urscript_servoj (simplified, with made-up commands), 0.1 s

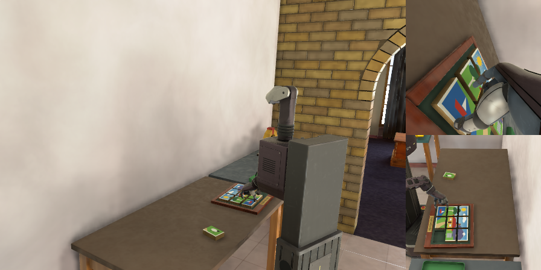R joints 71 57 -115 125 7 -65 67, 432 -197 55, 19 -34 -92, 90 43 3, 40, tips 13 4 105, 13 75 105, 5 37 56, -9 34 49, -19 34 45. Torso joints 687. Base. Camera -778 994 767, 80 -57 -21, -58 -82 3
servoj([1.2446, 0.9967, -2.0056, 2.1807, 0.1146, -1.1355, 1.1708])
rq_move(129)
set_thumb([0.013, 0.004, 0.105])
set_index([0.013, 0.075, 0.105])
set_middle([0.005, 0.037, 0.056])
set_ring([-0.009, 0.034, 0.049])
set_little([-0.019, 0.034, 0.045])
set_torso([0.687])
set_base([0.000, 0.000, 0.0000])

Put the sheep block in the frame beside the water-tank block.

servoj([1.3007, 0.9463, -2.0249, 2.2260, 0.1520, -1.1587, 1.1416])
rq_move(122)
set_thumb([0.013, 0.001, 0.105])
set_index([0.013, 0.078, 0.105])
set_middle([0.005, 0.037, 0.061])
set_ring([-0.009, 0.034, 0.053])
set_little([-0.017, 0.033, 0.048])
set_base([0.000, 0.000, 0.0001])
